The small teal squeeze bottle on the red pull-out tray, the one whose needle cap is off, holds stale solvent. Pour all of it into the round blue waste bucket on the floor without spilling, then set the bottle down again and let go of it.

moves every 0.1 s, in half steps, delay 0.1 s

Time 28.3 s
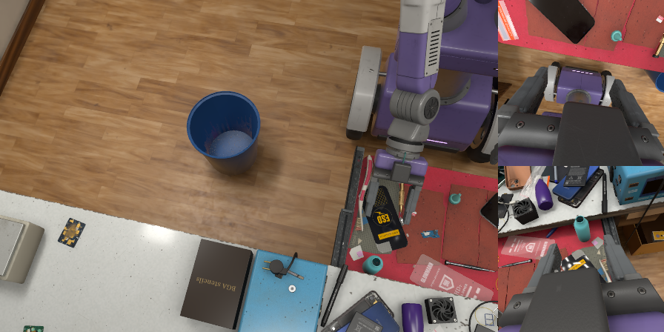C569 R547732304480557420403500524065e560651409 L614725329500600500403500524094e657648388

hold
hold
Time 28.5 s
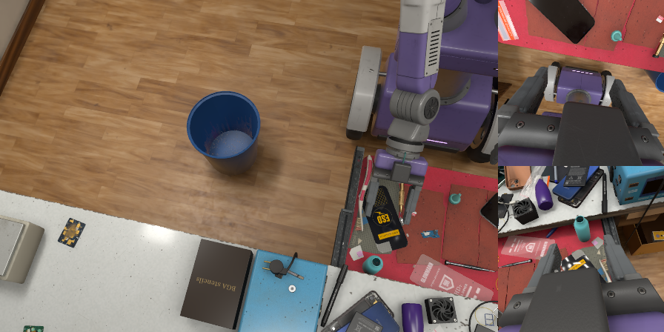C569 R547732304480557420403500524065e560651409 L614725329500600500403500524094e657648388

hold
hold
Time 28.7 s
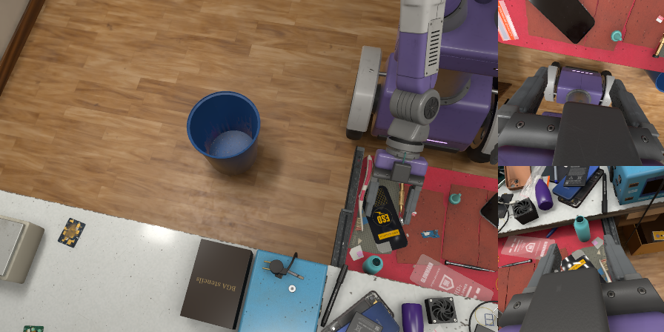C569 R547732304480557420403500524065e560651409 L614725329500600500403500524094e657648388

hold
hold
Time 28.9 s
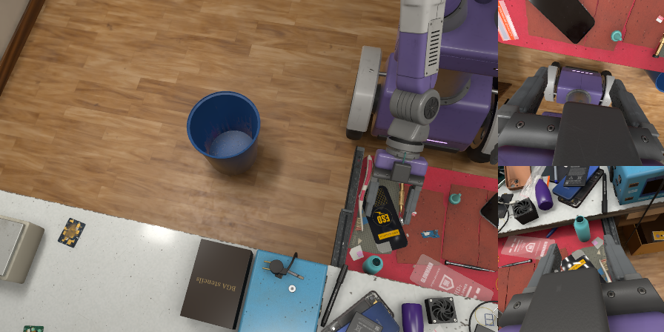C569 R547732304480557420403500524065e560651409 L614725329500600500403500524094e657648388

hold
hold
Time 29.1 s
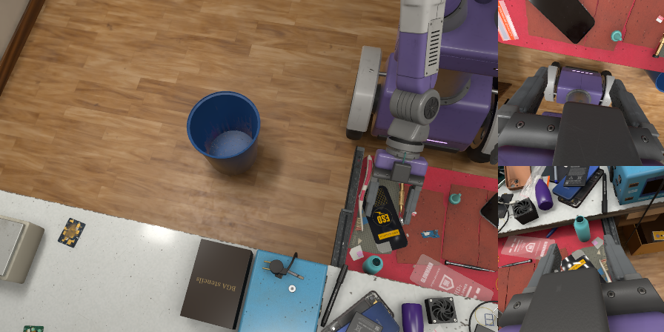C569 R547732304480557420403500524065e560651409 L614725329500600500403500524094e657648388

hold
hold
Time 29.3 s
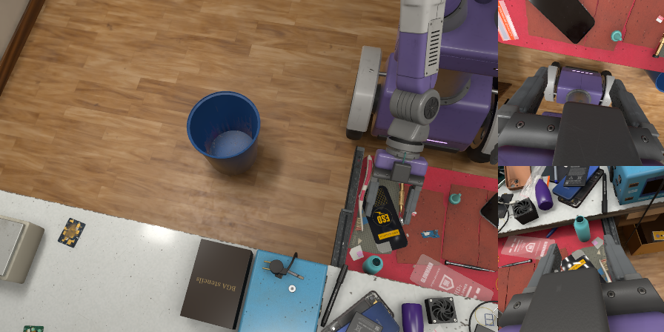C569 R547732304480557420403500524065e560651409 L614725329500600500403500524094e657648388

hold
hold
